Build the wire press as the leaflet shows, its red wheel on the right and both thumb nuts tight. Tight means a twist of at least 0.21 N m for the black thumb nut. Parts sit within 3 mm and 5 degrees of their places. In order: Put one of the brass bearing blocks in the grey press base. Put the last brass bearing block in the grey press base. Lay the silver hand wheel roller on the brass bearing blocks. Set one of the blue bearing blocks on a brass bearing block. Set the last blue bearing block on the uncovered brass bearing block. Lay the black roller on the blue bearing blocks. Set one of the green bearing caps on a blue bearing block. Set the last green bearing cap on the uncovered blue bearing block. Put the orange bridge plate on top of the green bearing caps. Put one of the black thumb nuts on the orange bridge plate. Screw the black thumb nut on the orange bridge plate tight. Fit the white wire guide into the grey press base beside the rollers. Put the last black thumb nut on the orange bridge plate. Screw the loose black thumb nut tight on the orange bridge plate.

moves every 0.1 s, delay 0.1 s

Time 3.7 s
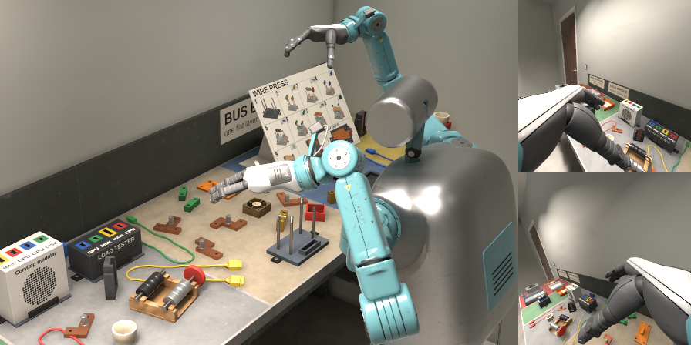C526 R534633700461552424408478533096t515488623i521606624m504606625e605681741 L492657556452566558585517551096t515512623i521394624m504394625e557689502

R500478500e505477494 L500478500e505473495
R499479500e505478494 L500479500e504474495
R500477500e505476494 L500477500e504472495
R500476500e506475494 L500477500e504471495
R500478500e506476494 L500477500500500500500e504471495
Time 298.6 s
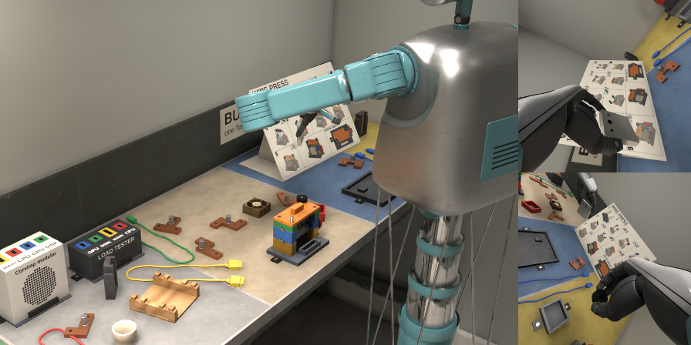C526 R632695788500600500402500521022t516527624i524564626m506564625e713676752 L532701743469590531480526406037t515489625i515418625m506455563e499653648

B483534526
B481539531
B478544535
B475549539
B473553543
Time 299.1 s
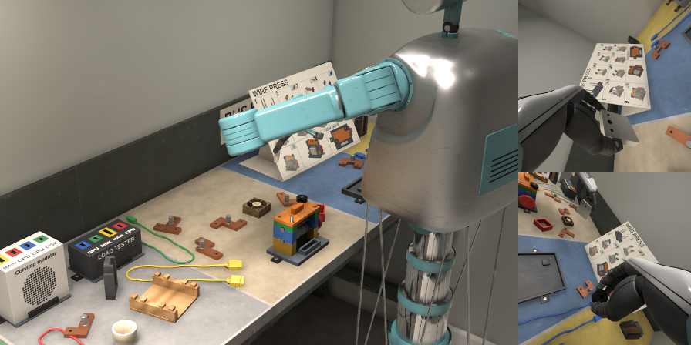C526 R607695767500600500400500510022t516527624i524564626m506564625e693676742 L512701712466590527491526404037t515489625i515418625m506455563e492653616

L500499498 B471556546
B470559548
Rt501519495i498488496 B469561549
B468562550
B467563551
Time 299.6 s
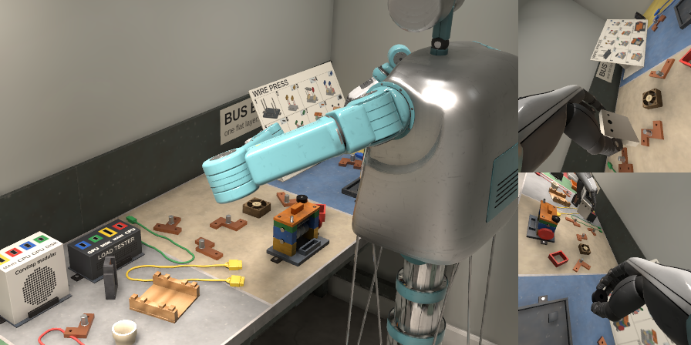C526 R572695730500600500400500491022t515527624i524564626m506564625e662676722 L490701658461590521509526404037t515489625i515418625m506455563e487653562

B467563551
B468561550
B469559548
B470557546
B472554543
